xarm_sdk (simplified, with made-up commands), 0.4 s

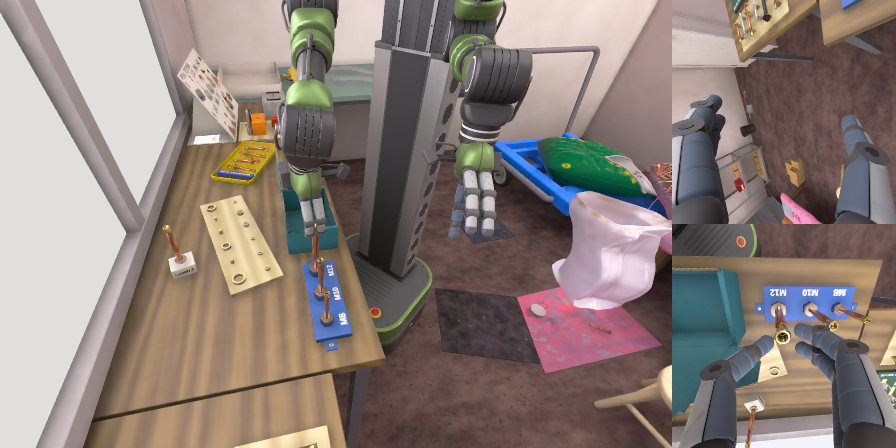R 471 119 169, 1 9 -100, 52 85 8, 22, tips 0 -20 146, 12 19 147, -12 20 147. L 380 390 257, 62 35 -71, -61 -35 -71, 126, tips 0 75 145, 12 -74 147, -12 -74 147. Base. Camera 817 478 601, -58 -49 -65, -65 76 1
right.set_servo_cartesian([470.7, 118.8, 168.7, 175.4, -2.3, 148.5])
right.set_gripper_position(149)
right.move_thumb(0.0, -19.8, 145.6)
right.move_index(11.5, 19.5, 147.0)
right.move_middle(-11.5, 19.5, 147.0)
left.set_servo_cartesian([379.9, 389.6, 257.5, -134.8, 0.0, -60.2])
left.set_gripper_position(850)
left.move_thumb(0.0, 75.2, 145.4)
left.move_index(11.5, -74.1, 146.5)
left.move_middle(-11.5, -74.1, 146.5)
base.move(0.0, 0.0, 0.0)

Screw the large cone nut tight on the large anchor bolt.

right.set_servo_cartesian([471.1, 124.5, 168.6, 175.8, -2.3, 214.0])
right.set_gripper_position(150)
right.move_index(11.5, 19.3, 147.0)
right.move_middle(-11.5, 18.9, 147.0)
left.set_servo_cartesian([379.8, 389.4, 257.5, -134.8, 0.0, -60.2])
